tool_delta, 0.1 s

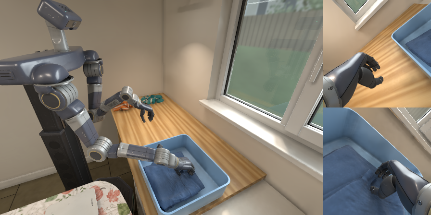R 124 712 580, 13 99 6, 90 -14 41, 40, tips 15 20 123, 20 77 124, 4 73 125, -12 73 121, -28 73 109. L -97 539 850, 0 100 0, -91 0 -41, 25, tips 15 -27 125, 21 -67 125, 4 -67 125, -13 -67 122, -28 -70 109. Base. Camera 1542, 0 46 89, 100 0 0

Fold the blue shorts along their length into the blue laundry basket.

R501501502501500500510t500489501i501497501m500501500r500500500l501503499 L500500500500500500499t500500500i500501500m500500500r500500500l500500500 B500500500
